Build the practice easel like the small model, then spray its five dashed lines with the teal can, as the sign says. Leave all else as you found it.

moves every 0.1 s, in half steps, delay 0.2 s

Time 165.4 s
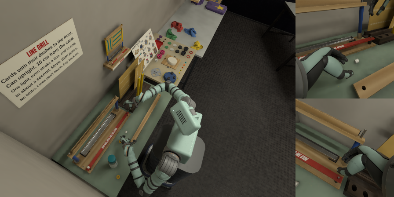C557 R485827427479590463412499548024t513523604i518559605m503560605e577795475 L488853370529579554588500452030t512482604i518440605m504439605e529828269

R517570423478500513500 L518480424
R514570429480500509500 L513486445
R509568440486500508500
R503562456490500507500 L502498496
R498552472e503526469
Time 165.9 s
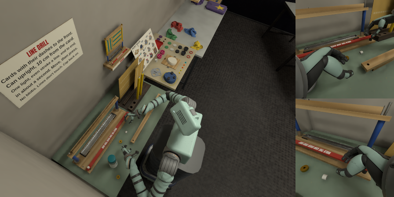C557 R489847406470578444412500547029t513518604i517560605m503561605e583816462 L493848349530579554588500452030t512482604i518440605m504439605e536816248

R497536485
hold
R502500499
hold
hold
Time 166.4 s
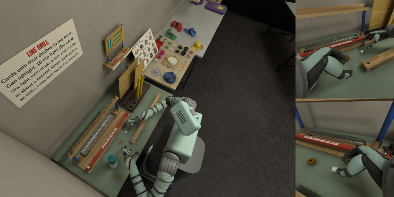C557 R488860398468574441412500547029t513518604i517560605m503561605e585823455 L493848348530579554588500452030t512482604i518440605m504439605e536816248

hold
hold
R502496503 L501498502
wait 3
R496508491499494498500
R492520481499488498500
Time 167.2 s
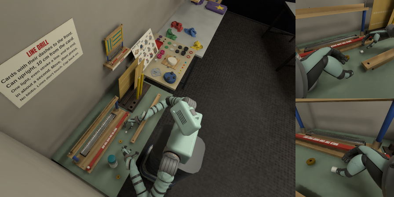C557 R488859399468574441412500547029t513518604i517560605m503561605e585823455 L493848348530579554588500452030t512482604i518440605m504439605e536816248

R491524477498488501500
R492522479498490501500
R497522485500494500500
R499518491
R499510496
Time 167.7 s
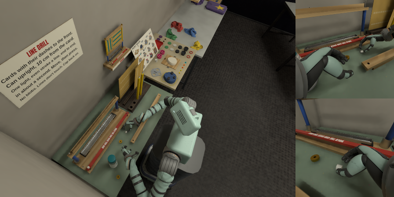C557 R486865394473574438408501540029t513518604i517560605m503561605e580823453 L493849348530579554588500452030t512482604i518440605m504439605e536816248

R502502499
hold
Rt500503500i500499500m500499501
Rt500505500i500496500m500497501
Rm500497501
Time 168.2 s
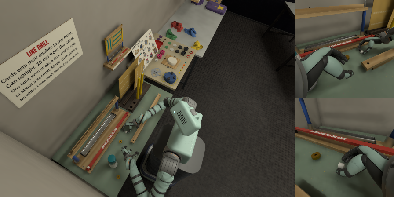C557 R485867393474574438408500539029t513518604i517560605m504560604e580824451 L493848348530579554588500452030t512482604i518440605m504439605e536816248

Rt500504500i500496500m500496501
Rt500504500i500496500m500496500
Ri500496500m499496500
Rt500503500m499495500
Ri500498500
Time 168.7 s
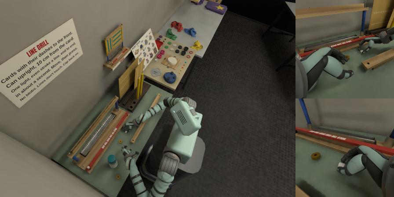C557 R485867393474574438408500539019t513525604i517555605m504557605e580824451 L493848348530579554588500452030t512482604i518440605m504439605e536816248

Rt500501500i501500500m500499500
Rt500505498i500497499m500499499
Rt501510497i500494498m500497499
Rt501511497i499493498
Rm500496499
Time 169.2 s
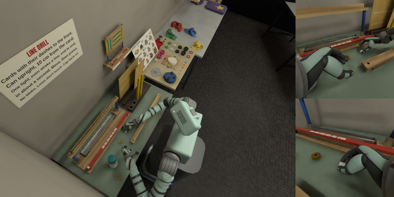C557 R485867393474574438408500539013t513528604i518552605m504555605e580824451 L493848348530579554588500452030t512482604i518440605m504439605e536816248

hold
Ri500493498m500496499
hold
hold
R503482500
R502464503503498498500
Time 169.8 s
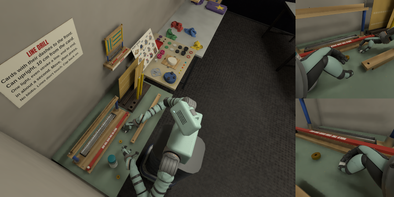C557 R485867393474574438408500539011t513530604i518551605m504555605e580824451 L493848348530579554588500452030t512482604i518440605m504439605e536816248

R501456512512496496500t500506498i500496499
R500458522523496494500t500504499i500497500m500498500
R501466529531496493500e468462527
R501474529533494491500t500503499i499497499
R498480528535494490500t500503499i499498499
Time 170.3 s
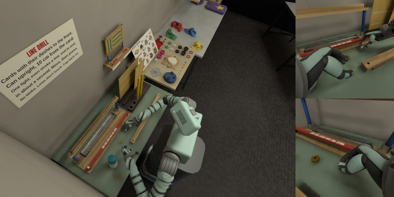C557 R485860396477580445407499537011t513529604i518551605m504554605e577819456 L493848348530579554588500452030t512482604i518440605m504439605e536816248

R500480527535494490500t500502499i500499499m500499499
R500480527535494490500
R500482527535492490500
R500482524535492490500t500504499
R500482524536494492500t500507498i500496499m500497499
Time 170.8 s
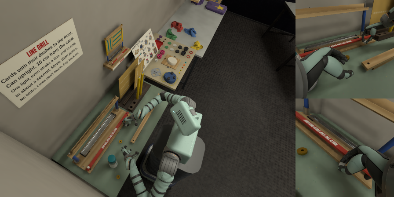C557 R485855404487595473405496531012t513528604i518551605m504554605e568811460 L493848348530579554588500452030t512482604i518440605m504439605e536816248

R500484524536494492500
R501484526535494490500e471476496
R500484524533494491500e472476495
R500484524533494491500i499497499e475480493
R500484524535494490500e476484490
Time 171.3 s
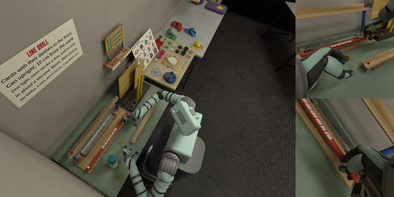C557 R485851412496600505403495523011t513529604i518550605m504554605e561804460 L493848348530579554588500452030t512482604i518440605m504439605e536816248

R501486526535494490500e476486490
R500486527536494492500
R500486527535494490500
R501484526535494490500t501506499
R502484528534494493500
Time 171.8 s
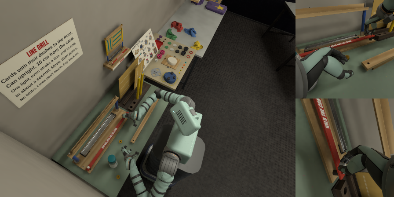C557 R485848420503593537401497516011t512529604i517550605m504554605e555800457 L493849348530579554588500452030t512482604i518440605m504439605e536816248

R501486529534494493500
R501490529533496491500
R501504526529496492500t501504499i500498500m500498500e488494489
R502518520523496494500t501503499i500499500e490498490
R502526510512498496500t500502499m500499500e496504491
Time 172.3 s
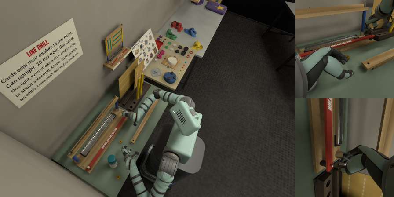C557 R484844429508575565401501510011t513529604i517550605m504554605e551798455 L493848348530579554588500452030t512482604i518440605m504439605e536816248

R502526503504500499500
R503514500t500502499
Rt500501500i500499500
R503498500t500502500
Rt500503499
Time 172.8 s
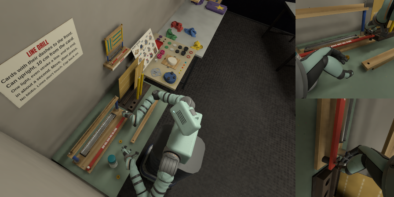C557 R484850432509567574400503509012t513528604i518551605m504554605e550799453 L493848348530579554588500452030t512482604i518440605m504439605e536816248

Rt500504499i500498499
Rt500503499
R503498500498500501500t500502500i500499500
R504500502494500502500i500499500
R504502502492500503500t500504499m500498499
